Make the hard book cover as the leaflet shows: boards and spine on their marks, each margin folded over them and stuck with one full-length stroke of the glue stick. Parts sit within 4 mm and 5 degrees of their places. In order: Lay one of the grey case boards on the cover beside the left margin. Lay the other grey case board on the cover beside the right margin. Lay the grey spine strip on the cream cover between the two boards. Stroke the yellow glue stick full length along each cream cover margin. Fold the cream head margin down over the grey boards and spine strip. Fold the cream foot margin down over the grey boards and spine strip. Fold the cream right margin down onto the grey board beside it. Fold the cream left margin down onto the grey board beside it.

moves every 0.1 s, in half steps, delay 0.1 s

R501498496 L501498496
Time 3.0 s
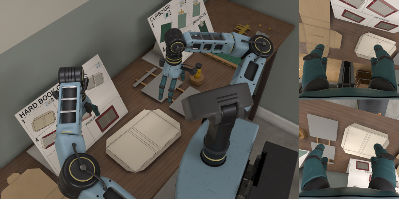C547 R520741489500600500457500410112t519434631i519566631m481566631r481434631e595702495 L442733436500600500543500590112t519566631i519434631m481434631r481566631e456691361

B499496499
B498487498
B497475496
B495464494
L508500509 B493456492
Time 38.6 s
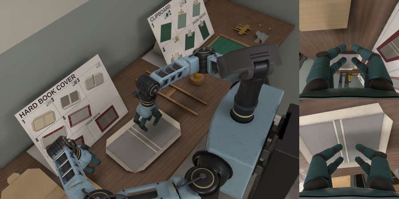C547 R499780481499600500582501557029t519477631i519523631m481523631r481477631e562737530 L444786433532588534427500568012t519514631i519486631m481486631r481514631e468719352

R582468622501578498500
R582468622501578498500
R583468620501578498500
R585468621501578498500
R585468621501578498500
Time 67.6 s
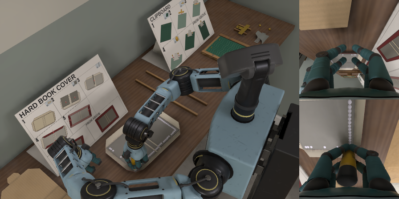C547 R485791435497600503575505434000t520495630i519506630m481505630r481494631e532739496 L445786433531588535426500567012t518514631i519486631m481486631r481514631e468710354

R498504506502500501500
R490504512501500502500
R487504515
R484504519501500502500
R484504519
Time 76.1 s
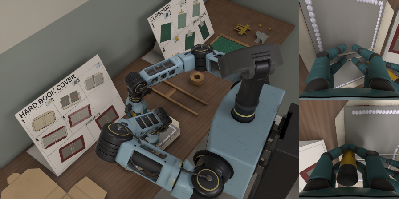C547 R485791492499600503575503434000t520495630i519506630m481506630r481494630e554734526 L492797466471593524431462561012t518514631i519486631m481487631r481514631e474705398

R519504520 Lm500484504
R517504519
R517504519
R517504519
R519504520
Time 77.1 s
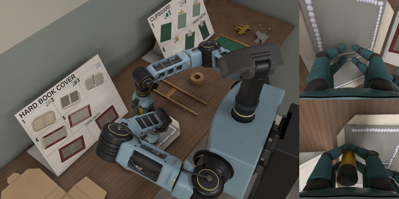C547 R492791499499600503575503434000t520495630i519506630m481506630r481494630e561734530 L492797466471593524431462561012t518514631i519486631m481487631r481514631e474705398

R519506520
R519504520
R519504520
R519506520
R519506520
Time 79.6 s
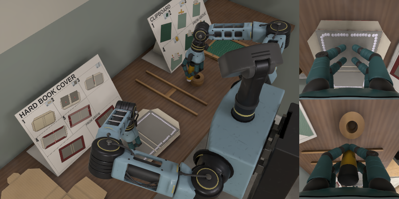C547 R550780554486598488574503433000t520495630i519507631m481506630r481494630e627710530 L477793456500600500425500566013t518514631i519486631m481486631r481514631e469707386

R556504547497500503500
R531504523
hold
hold
hold
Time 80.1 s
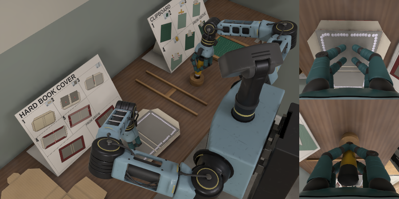C547 R557781560484598487574503433000t520495630i519507631m481506630r481494630e630710528 L477793456500600500425500566013t518514631i519486631m481486631r481514631e469707386

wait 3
R498498493 L499498496
L500498494
hold
L499500496
hold
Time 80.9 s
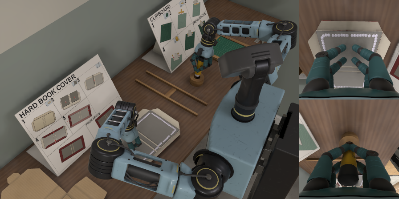C547 R557781560484598487574503433000t520495630i519507631m481506630r481494630e630710528 L477793456500600500425500566013t518514631i519486631m481486631r481514631e469707385

hold
hold
R499508496501500498500
R499518496
R496524493
R496522493
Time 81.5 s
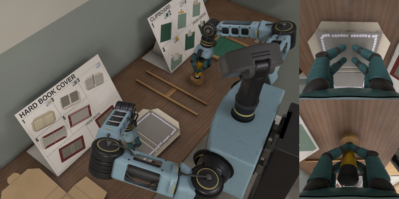C547 R557783559485598487574502433000t520495630i519507631m481506630r481494630e629710529 L477793456500600500425500566013t518514631i519486631m481486631r481514631e469707385

R496518493
R499514496501500498500
R501512496506500493500
R502508499511500489500
R501504498516500486500
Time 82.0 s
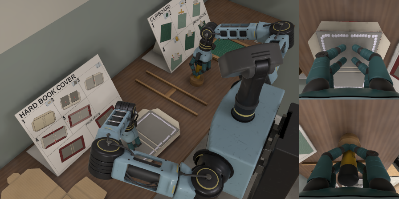C547 R556786559488599489574501433000t520495630i519507631m481506630r481494630e628711530 L477793456500600500425500566013t518514631i519486631m481486631r481514631e469707385

R497502495519500484500
R496502493518500486500
R496506493515500490500
R496508493511500491500
R496508493508500492500
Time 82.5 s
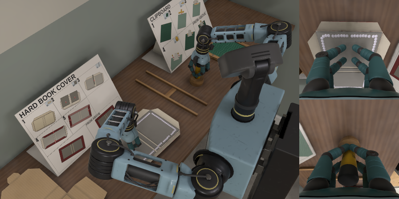C547 R556788559497600500574502433000t520495630i519507631m481506630r481494630e626712531 L477793456500600500425500566013t518514631i519486631m481486631r481514631e469707385

R498506493
hold
hold
R501498496
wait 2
Rt499505498i500487494m500489495r500512495 L501488498t500512500i500488500m500488500r500512500
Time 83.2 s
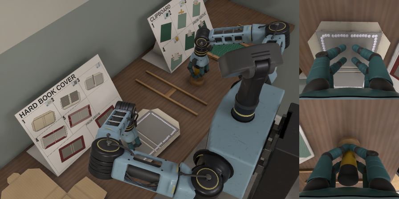C547 R556789558500600502575502433000t520495630i519507631m481506630r481494630e625712531 L477793456500600500425500566013t518514631i519486631m481486631r481514631e469707385

R501494498t499480506i500514504m500516505r500485505 L503482497t500521500i500479500m500479500r500521500
R501472498t499453505i500548504m500548504r500452504 L503492497
R498450493t499444501i500559500m500559501r500444501 L503510497
R474444468499500498500t499454495i500555494m500556494r500449496 L503516497m500494500
R446454439495500496500t500477494i500529493m500529494r500472494
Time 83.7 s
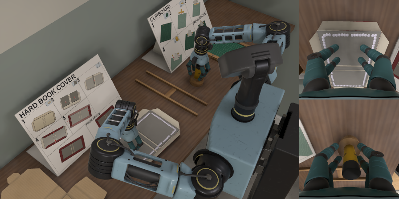C547 R555784558500600502574502433083t519449635i519548636m481548636r481453636e625712531 L477792456500600500425500566052t518534631i519466631m481467631r481534632e469707385

R416472413493500494500t500491497i500511496m500511496 L501504498
R398486395492500492500i500501500m500501500
R391494385490500491500
R388496380490500491500
R387498377491500493500e366548521
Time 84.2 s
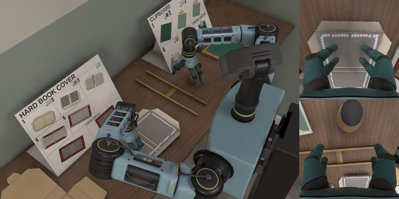C547 R537780540505600497574494433112t519434631i519566631m481566631r481434631e608721538 L477793456500600500425500566054t518535631i519465631m481465631r481535631e469708385

R387500377491500493500 Le502494507
R387506377
R387510377495500496500
R387514377
R389516378
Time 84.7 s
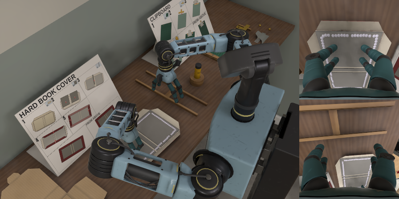C547 R514781516510599492574488434112t519434631i519566631m481566631r481434631e580729538 L477793456500600500425500566054t518535631i519465631m481465631r481535631e469707386

R390520378
R397524386
R422538414
R453550445
R480542474
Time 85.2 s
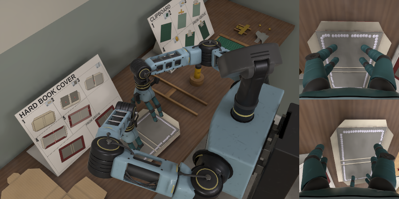C547 R493787495511599492574487434112t519434631i519566631m481566631r481434631e557735528 L477793455500600500425500566054t518535631i519465631m481465631r481535631e469707386

hold
hold
hold
hold
hold
